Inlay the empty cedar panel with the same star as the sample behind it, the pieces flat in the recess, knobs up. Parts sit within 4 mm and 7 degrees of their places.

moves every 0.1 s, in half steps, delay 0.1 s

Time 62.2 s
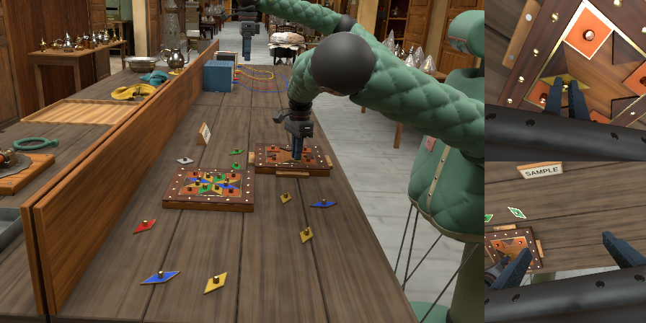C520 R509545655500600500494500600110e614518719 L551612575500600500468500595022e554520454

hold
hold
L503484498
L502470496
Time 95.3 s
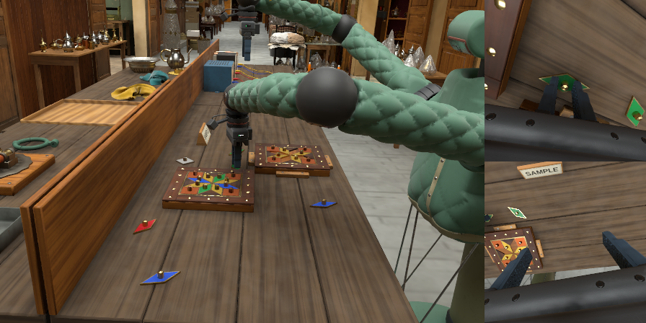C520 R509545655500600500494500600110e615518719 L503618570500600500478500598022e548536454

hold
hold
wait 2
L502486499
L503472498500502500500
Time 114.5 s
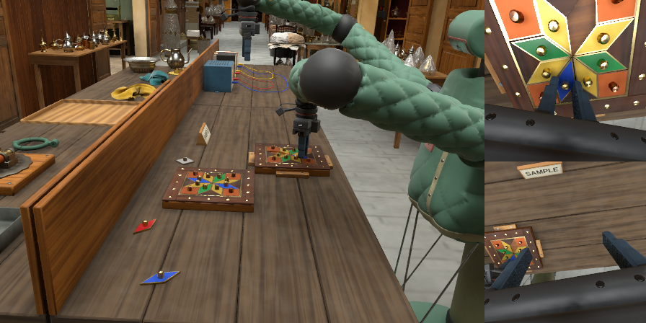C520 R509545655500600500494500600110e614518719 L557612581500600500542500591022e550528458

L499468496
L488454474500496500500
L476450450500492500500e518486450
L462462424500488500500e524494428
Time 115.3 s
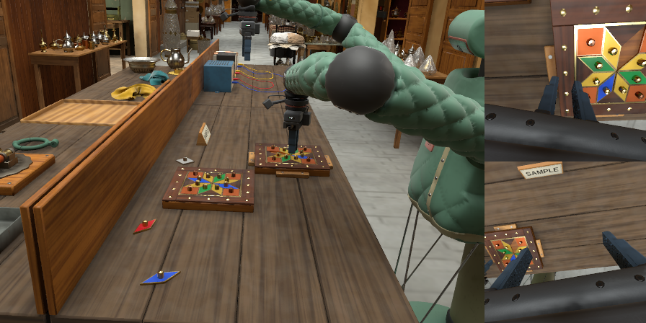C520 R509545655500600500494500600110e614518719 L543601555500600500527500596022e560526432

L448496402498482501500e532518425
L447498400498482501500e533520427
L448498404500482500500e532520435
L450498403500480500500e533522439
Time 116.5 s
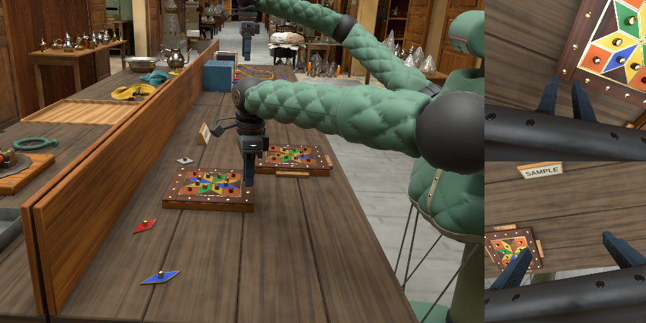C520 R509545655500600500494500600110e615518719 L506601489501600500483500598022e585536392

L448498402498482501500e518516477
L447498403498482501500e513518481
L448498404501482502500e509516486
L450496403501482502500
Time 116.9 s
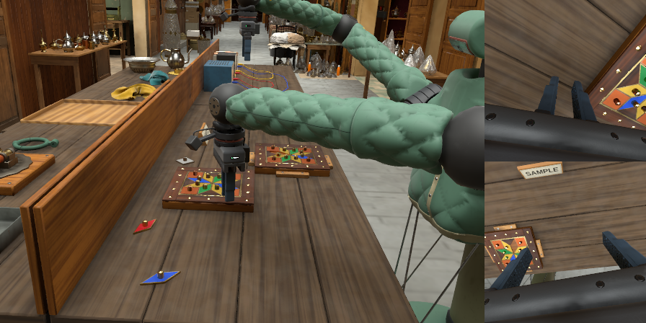C520 R509545655500600500494500600110e615518719 L496602470500600501471500596022e591539386

L450496403498480501500
L451496405498480501500
L448498402498482501500e496508501
L450498403498482501500
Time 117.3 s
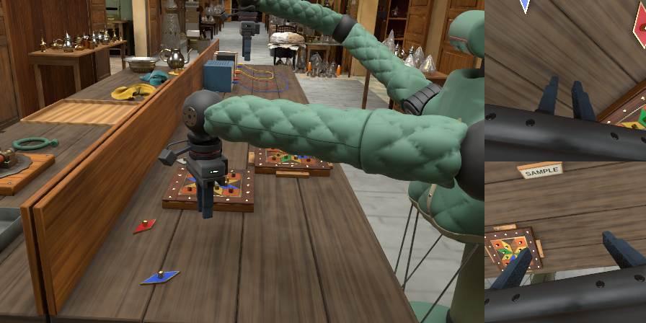C520 R509545655500600500494500600110e615518719 L484601449500600500458500591022e593541383

L448498402500482500500
L449504406500488500500
L450512408498492501500
L463528428e478516514
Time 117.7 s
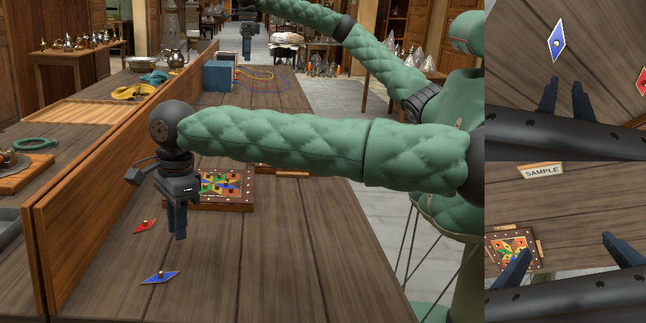C520 R509545655500600500494500600110e615518719 L473603428501600500449500586022e592544383

L475538449
L488534477
L497526492
L502512499
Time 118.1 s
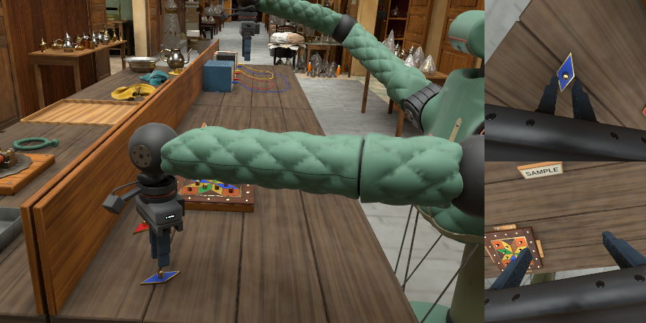C520 R509544654500600500494500600110e615518719 L469611421500600500448500586022e590547383

L503502500
hold
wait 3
L503498500
hold
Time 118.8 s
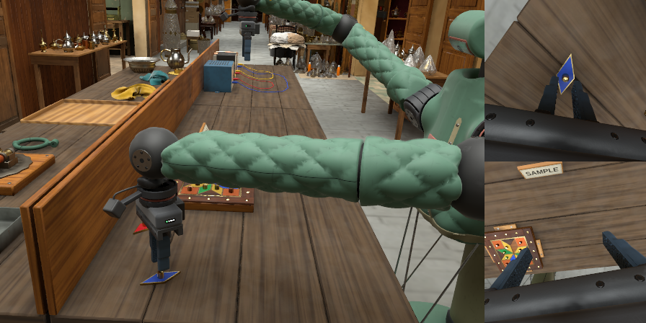C520 R509545655500600500494500600110e615518719 L469611422500600500448500586022e590547383

hold
L502516499
L502532499
L502530499
L502516499
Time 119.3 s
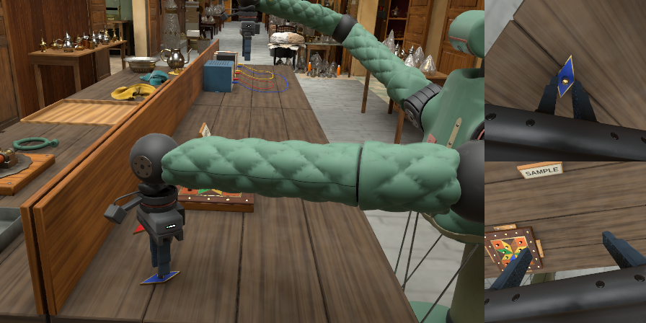C520 R509545655500600500494500600110e615518719 L469616422500600500448500586022e590549383

hold
L503500500
L503498500501498502478
L502498499
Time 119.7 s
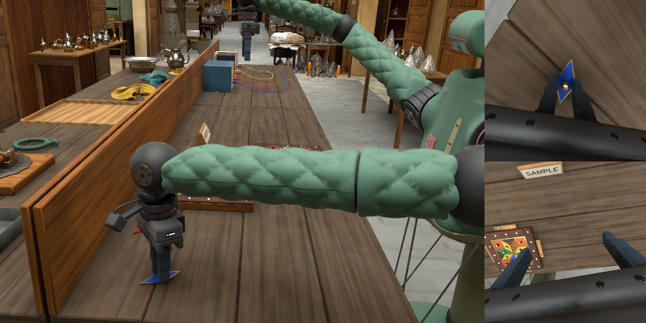C520 R509544655500600500494500600110e615518719 L469618422500600500448500586022e590550383

L502496499500500500500
hold
hold
hold
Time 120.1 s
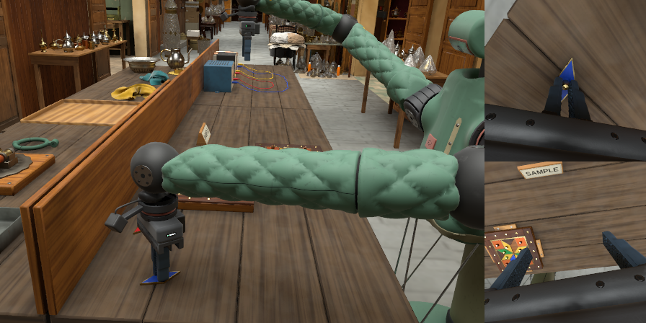C520 R509545655500600500494500600110e615518719 L469618422500600500448500585011e590550383

L502482499
L502464503
L510440517
L519426536500502500500e495468514
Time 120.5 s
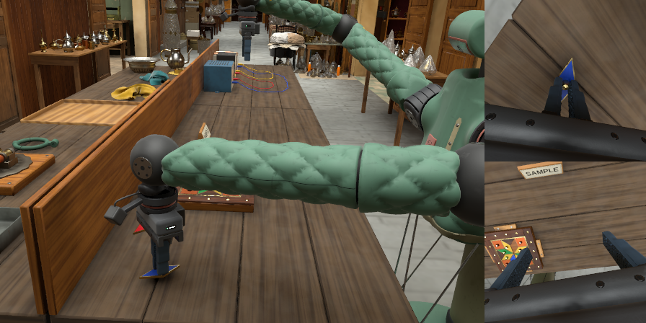C520 R509545654500600500494500600110e615518719 L470611423500600500448500585011e591548383

L529434563500506500500
L537456589500510500500
L540480597500514500500
L543492600502516499500e481492518
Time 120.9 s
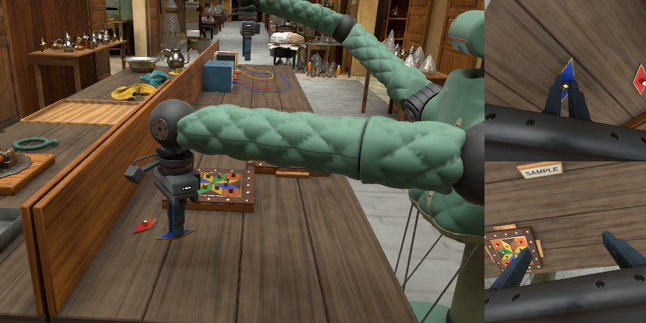C520 R509545655500600500494500600110e615518719 L477601440499600499454500589011e591542384

L545498603502518499500e478492521
L544498602500518500500e475494523
L545498603500518500500e472496526
L547498602502518499500e470494529
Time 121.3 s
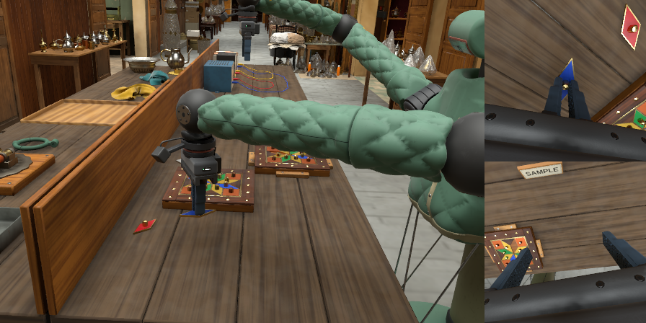C520 R509545655500600500494500600110e615518719 L486602463499600499466500594011e588539388

L546496600502518499500e467490533
L544496602502518499500
L543496600502518499500
L545498603500518500500
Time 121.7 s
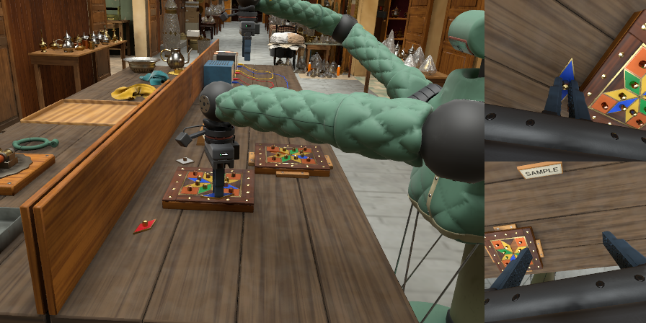C520 R509545655500600500494500600110e615518719 L495601486500600500480500598011e583537394

L546498600500518500500e460490547
L544496602502518499500e457488553
L543496600502518499500e457492553
L544498599501518502500e457494556
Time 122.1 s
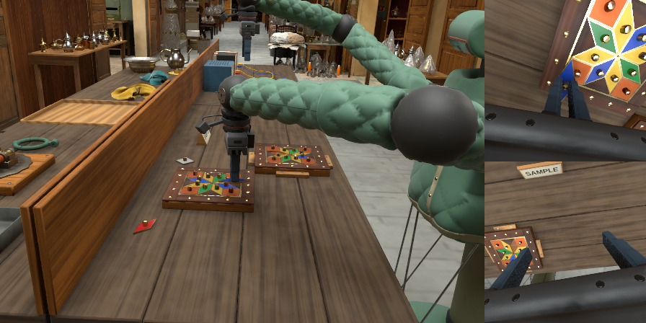C520 R509545655500600500494500600110e615518719 L504601508500600500493500600011e575534404

L547498602501518502500e454494563
L546496600500518500500e454494566
L544496602502518499500e453496571
L543498600502518499500e456496572
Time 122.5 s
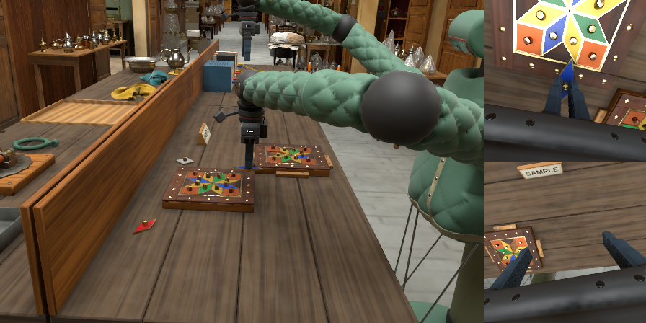C520 R509545655500600500494500600110e615518719 L514601531500600500507500600011e567531416

L545498603500518500500e456496579
L544496602500518500500e457498580
L546496600500518500500e459500584
L544496599503518500500e462502584
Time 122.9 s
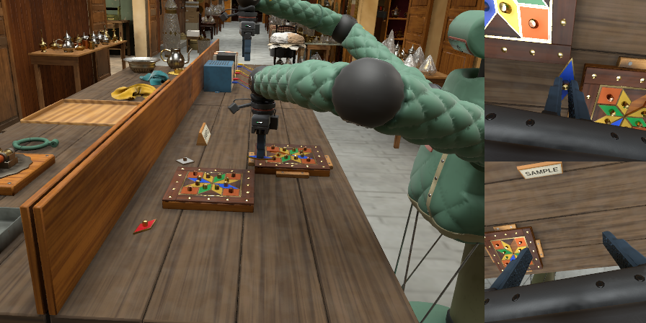C520 R509545655500600500494500600110e615518719 L524602556500600499522501597011e558528434

L544496599503518500500e465502587
L544496599500518500500e465504592
L544500599500516500500e468506595
L543506597500516500500e470510596
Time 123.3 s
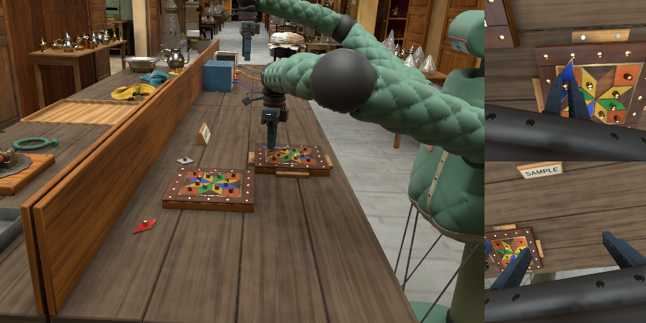C520 R509545655500600500494500600110e615518719 L532602576500600499533501594011e552527452

L536516580500516500500e475516582
L528526559503512500500e480524564
L516528533503506500500
L506522508
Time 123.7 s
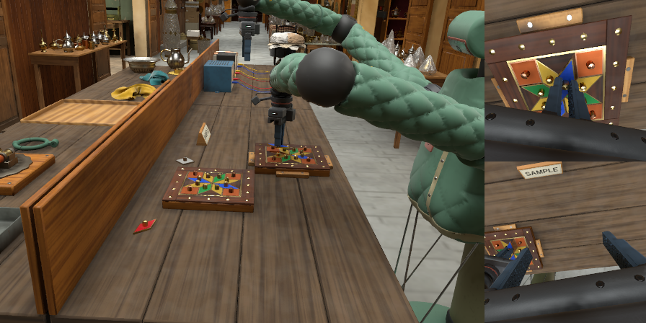C520 R509545655500600500494500600110e614518719 L538607590500600500542500591011e548529465

L502514499
L503506498
hold
hold
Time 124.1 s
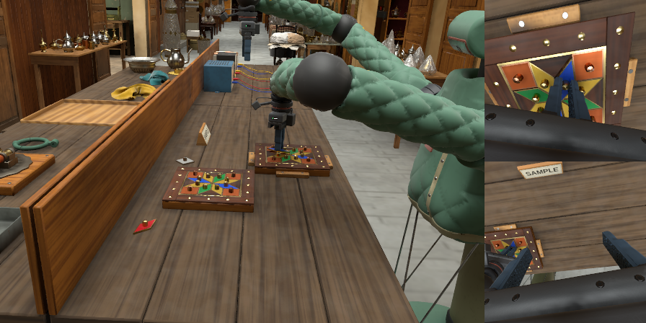C520 R509545655500600500494500600110e615518719 L538610590500600500542500591011e548531466

hold
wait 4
L502496496
hold
hold
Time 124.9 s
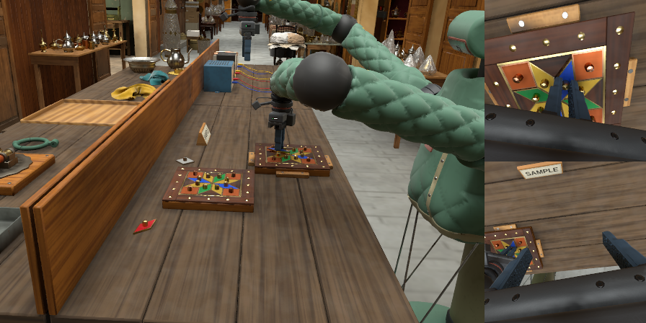C520 R509545655500600500494500600110e614518719 L538610589500600500542500591011e548531465

L502496499
hold
L502498499
L502502499
L502508499
L502510499
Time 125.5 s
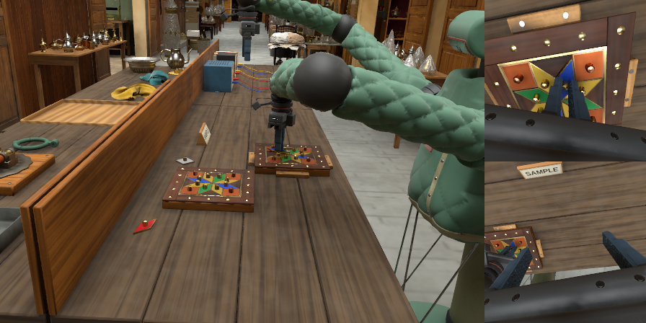C520 R509545655500600500494500600110e614518719 L538610589500600500542500591011e547531466

L502508499
hold
hold
hold
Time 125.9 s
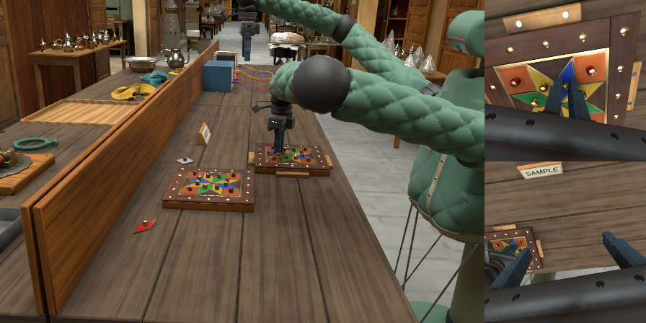C520 R509545655500600500494500600110e614518719 L538612590500600500542500591011e547532466

L503496498500500500511
hold
hold
L502498499
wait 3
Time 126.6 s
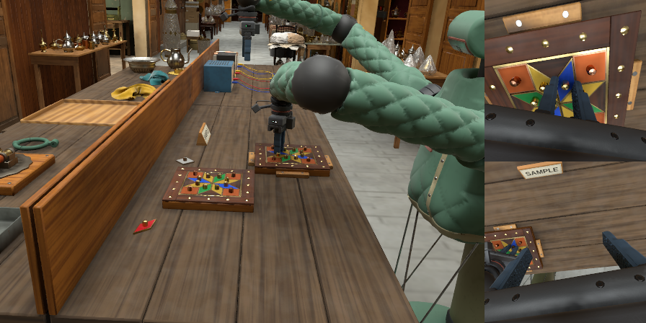C520 R509545655500600500494500600110e614518719 L538612590500600500542500591022e547532466

L502484499
L502470499500500500540
L503446498500500500540e507480503
L505424496500500500540e511468502
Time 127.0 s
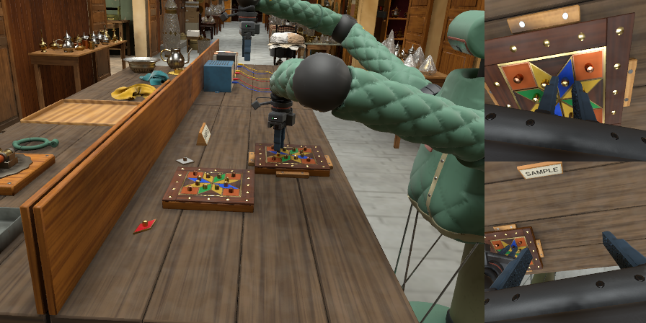C520 R509545655500600500494500600110e615518719 L538606590500600500542500591022e548529465

L506408495500500500540e513464498
L511400495500500500540e515462497
L520400490500500500540e516464495
L529404486500500500528e519464492
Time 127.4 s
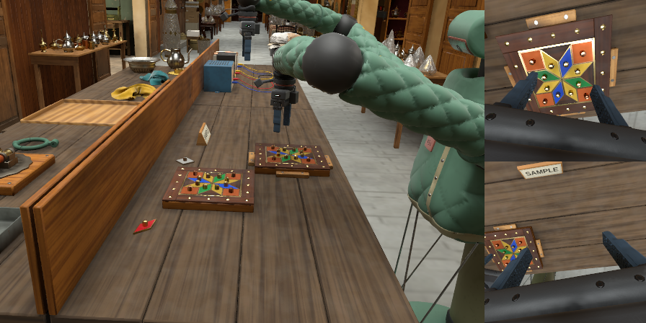C520 R509545655500600500494500600110e614518719 L540586589500600500542500591102e553519463

L545430477e518470484
L559456472
L560478471
L557492473
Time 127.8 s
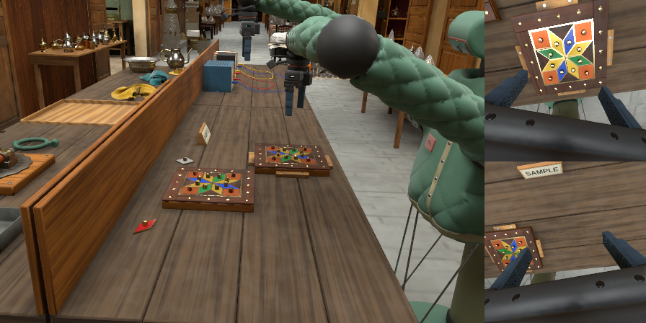C520 R509544655500600500494500600110e614518719 L552575583500600500542500591110e557512457

L542500479
L527500486
L513498493
hold
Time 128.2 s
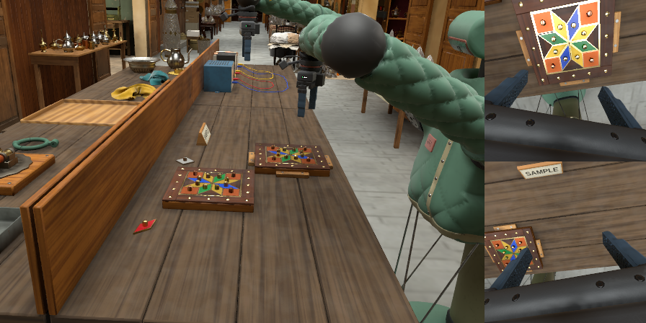C520 R509545655500600500494500600110e614518719 L558576581500600500542500591110e558512455

hold
hold
hold
hold
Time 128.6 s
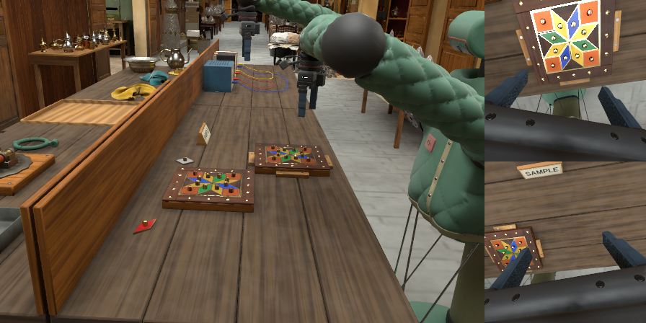C520 R509545655500600500494500600110e614518719 L558575581500600500542500591110e558512455

hold
hold
hold
hold
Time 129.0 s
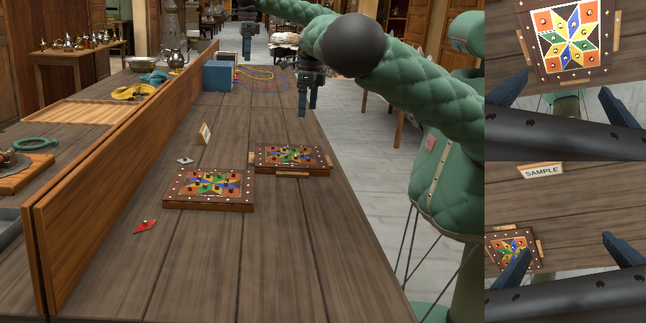C520 R509545655500600500494500600110e614518719 L558575581500600500542500591110e558512455

done
